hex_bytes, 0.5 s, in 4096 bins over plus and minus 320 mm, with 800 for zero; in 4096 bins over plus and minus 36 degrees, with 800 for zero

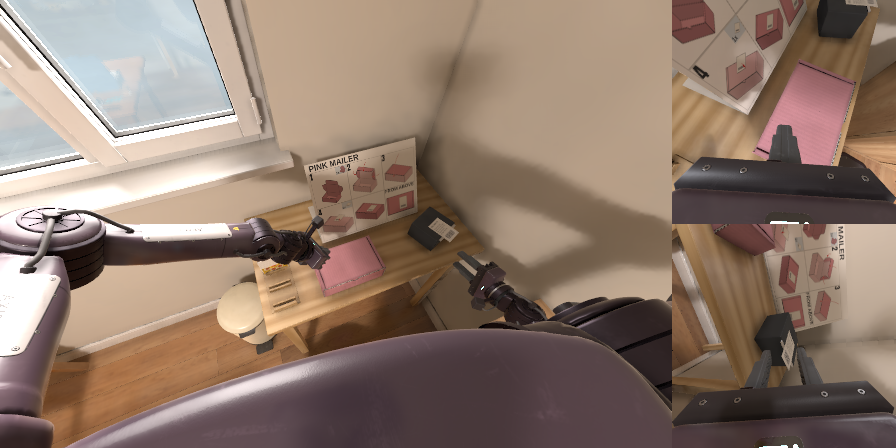R 389 677 335, -36 31 88, 0 -94 33, 36. L -33 670 361, 43 82 38, 65 0 -76, 0. Base. Head -14 55. Camera 792, 0 82 57, 100 0 0

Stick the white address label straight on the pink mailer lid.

68F7FD9397BE792557AC37F77ED7D1800800800FFB800800800800800
